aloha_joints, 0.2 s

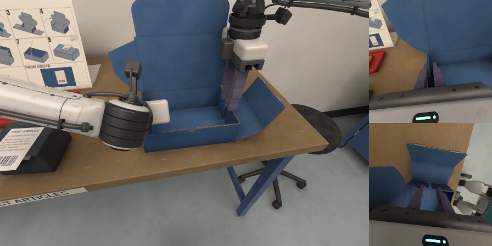R joints 115 31 -107 84 -67 91 -43, 500 -169 87, -3 0 -100, -100 -5 3, 41. L joints 106 22 -111 122 41 -85 112, 534 67 53, 82 4 -57, 5 -100 1, 16. Torso joints 205. Base. Head -6 46. Camera 148 -8 375, 69 -7 -72, -10 -99 0
[1.844, 0.387, -1.933, 2.127, 0.713, -1.490, 1.957, 0.13, 2.007, 0.544, -1.861, 1.465, -1.169, 1.584, -0.758, 0.32, 0.205, 0.000, 0.000, 0.000, -0.105, 0.803]

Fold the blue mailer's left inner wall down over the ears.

[1.822, 0.392, -1.955, 2.122, 0.696, -1.479, 1.956, 0.10, 1.997, 0.544, -1.866, 1.464, -1.171, 1.581, -0.762, 0.32, 0.204, 0.000, 0.000, 0.000, -0.108, 0.802]
